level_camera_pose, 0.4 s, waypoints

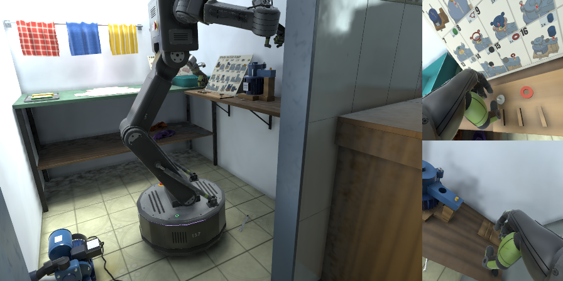R 310 -23 1329, 0 100 0, 87 0 50, 23, tips 17 21 106, 17 73 107, 6 44 74, -10 40 66, -21 39 60. L -67 226 1952, 0 100 1, -63 0 -78, 7, tips 17 -31 107, 18 -63 108, 6 -44 74, -10 -40 66, -21 -39 60. Base. Camera 1027, -1 32 95, 100 3 0
R578494582500600500587500550023t500500500i500500500m500500500r500500500l500500500 L483557738500600501437500422007t500500500i500500500m500500500r500500500l500500500 B500500500

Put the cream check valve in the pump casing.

R578494582500600500587500550024i500501500 L484564738500600501437500422007t501500499i500499500m500500501
